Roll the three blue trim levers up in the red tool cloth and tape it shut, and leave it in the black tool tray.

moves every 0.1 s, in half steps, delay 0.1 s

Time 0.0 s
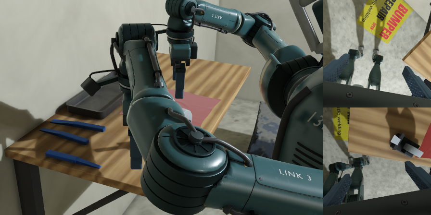C527 R509612502500600500497500600110e567583543 L487610421500600501496499600110e504571349

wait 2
B500497499
B501494497
B501491495
B501488494
B501485493
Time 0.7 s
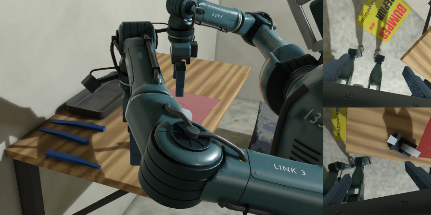C527 R509612507500600500498500600110e568583546 L486610426500600501498499600110e503571354

B502483491
B502481489
B503478489
B503475488
B503473486
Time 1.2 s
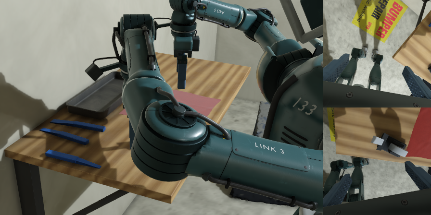C527 R512612519499600500501500600110e571583555 L486610439500600501501499600110e500571365

B502471485
B503469484
B503467483
B503466483
B503465482
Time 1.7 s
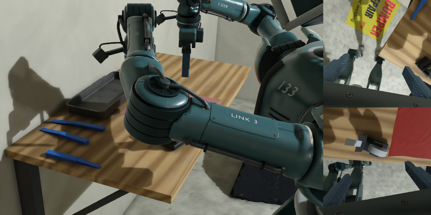C527 R517612543500600500508500600110e580583576 L486610465500600501508499600110e495571392

B504464481
B504463481
B504462480
B503461480
B503460480
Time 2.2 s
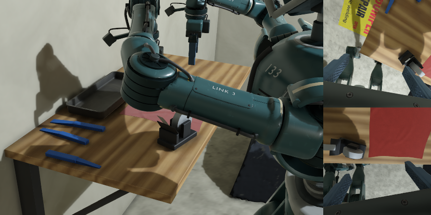C527 R524612566500600500515500599110e588583593 L488610490500600501515499599110e492571414

B504460480
B504460479
B504461480
B504462481
B503463481
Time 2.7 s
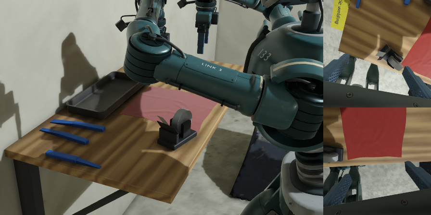C527 R535612595499600500523500597110e602583618 L493610523500600500523500597110e491571448

B503463480
B503464481
B504465482
B504466483
B503469484
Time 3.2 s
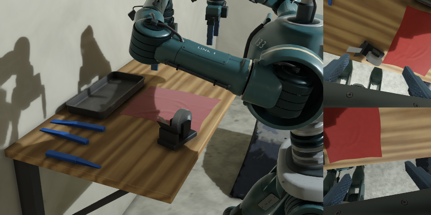C527 R545612616500600500529500596110e612583633 L498610546500600501529499596110e491571470

B502471485
B502473486
B503475487
B503477488
B502479490
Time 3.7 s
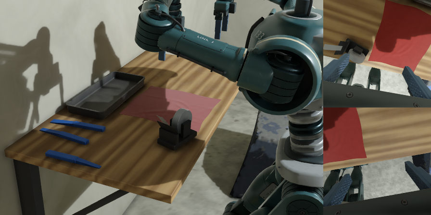C527 R555612633500600500534500594110e623583647 L504610566500600500534500594110e493571491

B502482491
B502485492
B501488493
B501490495
B501493497
